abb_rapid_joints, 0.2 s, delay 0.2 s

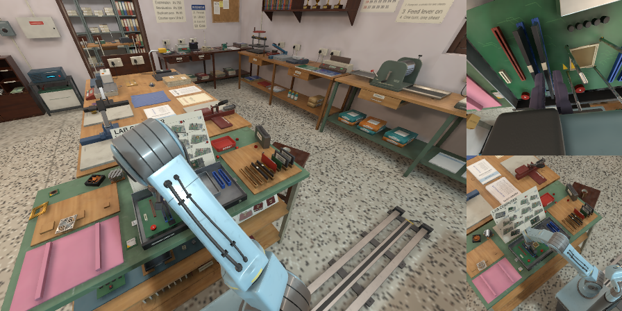R joints -29 40 -21 101 7 49 -15, 567 131 59, 1 0 -100, -1 -100 0, 13. Torso joints 445. Base. Camera 13 139 665, 67 -41 -62, -52 -85 0
MoveAbsJ [-29.0,40.0,-21.1,100.9,7.0,49.4,-14.6], vmax, fine, tool0;
g_MoveTo 13.0;
Set_torso [445.1];
Set_base [0.0,0.0,0.0];

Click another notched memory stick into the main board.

MoveAbsJ [-29.4,38.9,-21.5,100.8,6.0,50.8,-14.5], vmax, fine, tool0;
Set_base [0.0,0.1,0.0];
